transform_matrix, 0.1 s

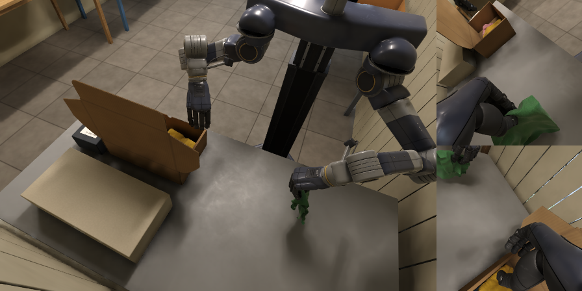R 348 -274 1013, 0 0 -100, 87 50 0, 40, tips 15 20 124, 21 74 126, 4 74 125, -13 75 122, -28 77 109. L 424 108 938, 0 13 -99, 0 99 13, 0, tips 15 -36 125, 22 -50 126, 2 -50 126, -12 -47 122, -28 -48 109. Base. Camera 858 -24 1642, -55 -21 -81, -40 92 4
right matrix: -0.497 0.868 0.001 0.348 0.868 0.497 0.002 -0.274 0.001 0.001 -1.000 1.013; gripper: 0.040; thumb: 0.015 0.020 0.124; index: 0.021 0.074 0.126; middle: 0.004 0.074 0.125; ring: -0.013 0.075 0.122; little: -0.028 0.077 0.109
left matrix: -1.000 0.005 0.003 0.424 0.005 0.992 0.128 0.108 -0.002 0.128 -0.992 0.938; gripper: 0.000; thumb: 0.015 -0.036 0.125; index: 0.022 -0.050 0.126; middle: 0.002 -0.050 0.126; ring: -0.012 -0.047 0.122; little: -0.028 -0.048 0.109
base: 0.000 0.000 0.000

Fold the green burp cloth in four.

right matrix: -0.497 0.868 0.000 0.349 0.868 0.497 0.003 -0.274 0.002 0.002 -1.000 1.012; thumb: 0.015 0.019 0.124
left matrix: -1.000 0.004 0.002 0.424 0.005 0.977 0.214 0.099 -0.001 0.214 -0.977 0.921; thumb: 0.020 -0.075 0.105; index: 0.019 -0.028 0.115; middle: 0.005 -0.040 0.120
